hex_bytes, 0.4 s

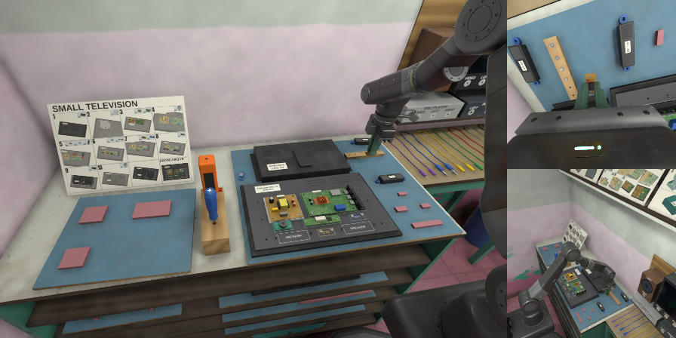R 432 551 733, 0 100 1, 0 1 -100, 11. Base. Camera 637, 0 66 75, 100 0 0

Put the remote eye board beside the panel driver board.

532BCD7B77F581077BFFF800800800
